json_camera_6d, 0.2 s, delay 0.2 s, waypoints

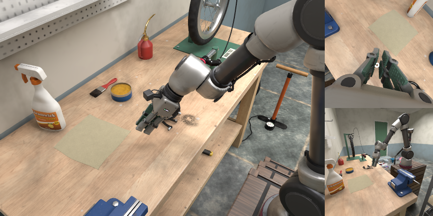R -57 58 900, -57 66 49, -8 -64 77, 12. Camera 755, 0 -75 -67
{"arm": {"position": [-0.057, 0.058, 0.900], "rotation": [-0.821, -0.395, -0.412, -0.077, -0.639, 0.766], "gripper": 0.012}}

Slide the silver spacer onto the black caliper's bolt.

{"arm": {"position": [-0.039, -0.024, 0.989], "rotation": [-0.773, -0.613, -0.164, 0.313, -0.594, 0.741], "gripper": 0.000}}
